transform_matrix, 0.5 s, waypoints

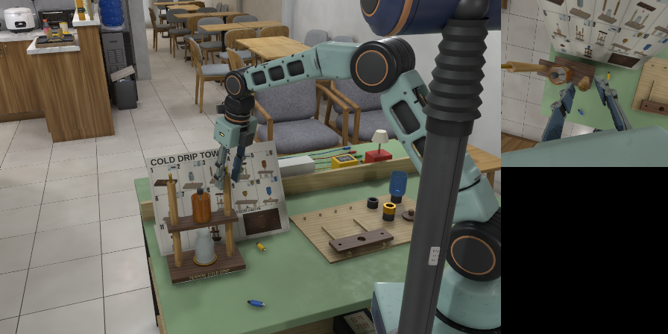R 426 497 277, 16 19 -97, 76 -65 0, 48. Base. Camera -659 359 805, 91 6 -41, 6 -100 -2
matrix: 0.628 0.761 0.163 0.426 0.738 -0.649 0.187 0.497 0.248 0.003 -0.969 0.277; gripper: 0.048
base: 0.000 0.000 0.000

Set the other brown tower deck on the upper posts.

matrix: 0.595 0.789 0.153 0.418 0.762 -0.614 0.204 0.467 0.255 -0.004 -0.967 0.350; gripper: 0.076
